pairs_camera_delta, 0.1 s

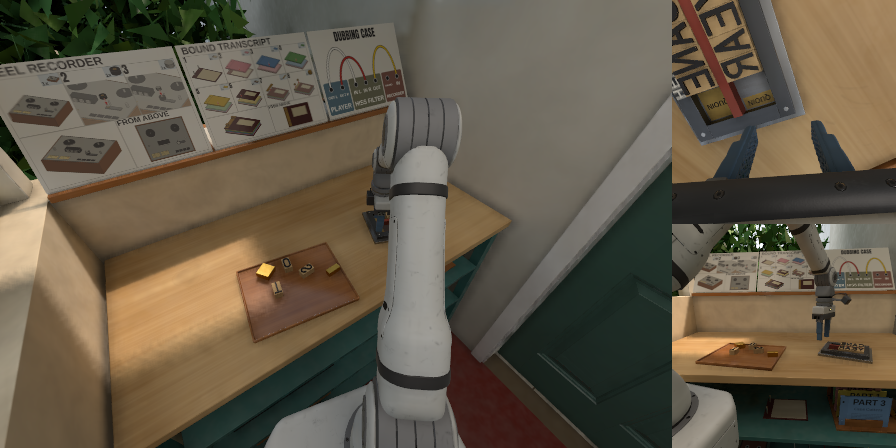R 138 -9 911, 0 73 68, -3 68 -73, 54. Base. Camera 695, 0 -73 -68

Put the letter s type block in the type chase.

position x=-56 y=+24 z=-28 rotation rx=+0.0 ry=+8.4 rz=+7.8 | base forward=+0 left=+0 turn_left=+0.0
